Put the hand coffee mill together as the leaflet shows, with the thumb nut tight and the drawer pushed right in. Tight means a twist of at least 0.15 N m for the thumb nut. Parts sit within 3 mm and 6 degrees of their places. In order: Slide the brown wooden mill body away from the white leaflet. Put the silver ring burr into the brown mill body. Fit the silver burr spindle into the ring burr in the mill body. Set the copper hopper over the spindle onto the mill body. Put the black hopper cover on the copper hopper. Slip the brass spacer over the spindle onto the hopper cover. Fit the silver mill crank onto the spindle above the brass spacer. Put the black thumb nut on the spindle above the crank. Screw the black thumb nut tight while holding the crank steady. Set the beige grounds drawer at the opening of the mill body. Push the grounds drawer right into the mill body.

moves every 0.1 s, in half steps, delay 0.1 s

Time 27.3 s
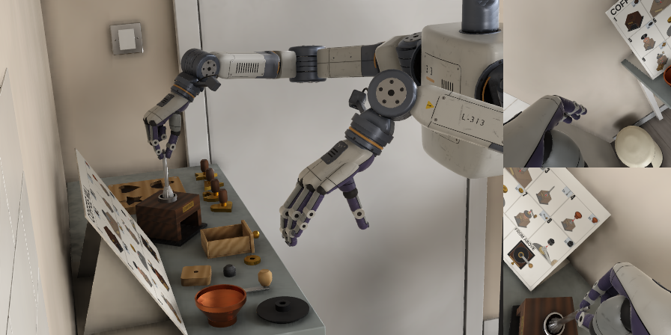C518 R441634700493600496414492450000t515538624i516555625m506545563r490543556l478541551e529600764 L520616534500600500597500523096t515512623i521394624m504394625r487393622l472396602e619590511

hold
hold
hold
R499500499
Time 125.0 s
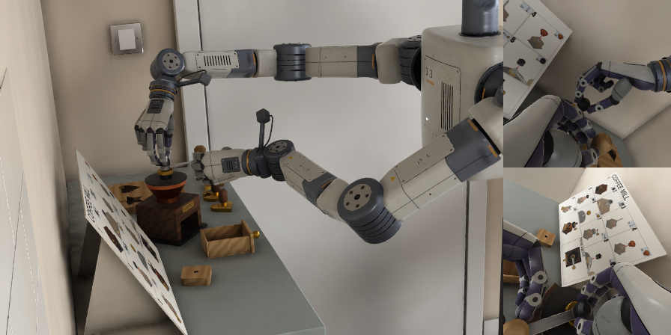C518 R441637700501600501454501411016t514531624i524562625m506562625r490540563l479539556e522595756 L463638705455518588589500546012t515467624i521440626m504440625r488439622l473437609e546638603

R499498499499592501500l500500498
R499498499500588503500r500500497l500500498
R500498500501588501500
R501498499500592500500r500501497l500501498e493498493 Le501500499
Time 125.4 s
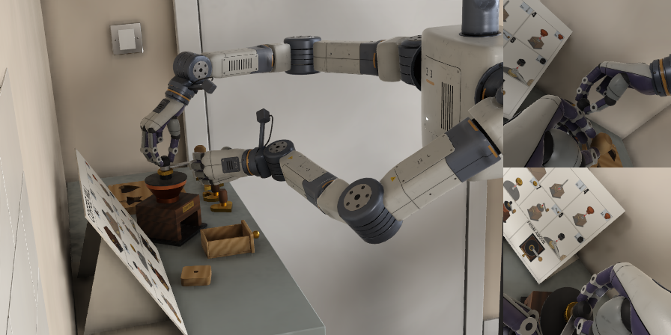C518 R441637700500600500410500457016t514531624i524562625m506562625r490540559l479540554e526592762 L463638704455517588589500546012t515467624i521440626m504440625r488439622l473437609e546638603

R499498499500596500500
R499498499500600500500
R499498499500606500500r499501499l500501498
R499498499501608499500
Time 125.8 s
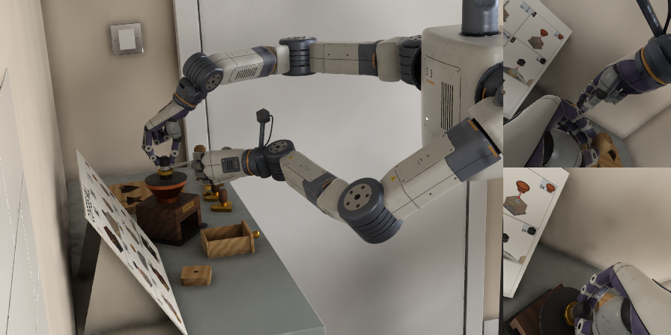C518 R440637700500600499404500527016t514531624i524562625m506562625r490541557l478541552e521593756 L463638704455518588589500546012t515467624i521440626m504440625r488439622l473437609e546638603

R499498499501608499500e448486417 Le500500500
R499498499501608499500r500501499
R501498499501606499500
R501498499503592497500e463502409
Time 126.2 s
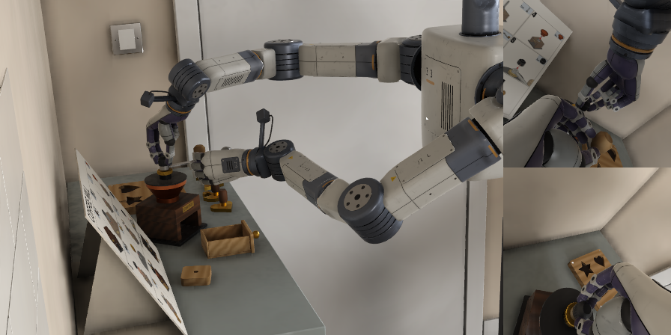C518 R440637700499600499449501586016t514531624i524562625m506562625r490542556l478542551e512592738 L463638704455517588589500546012t515467624i521440626m504440625r488439622l473437609e546638603

R501498499503572497500e473490427
R503498497501544499500
hold
hold
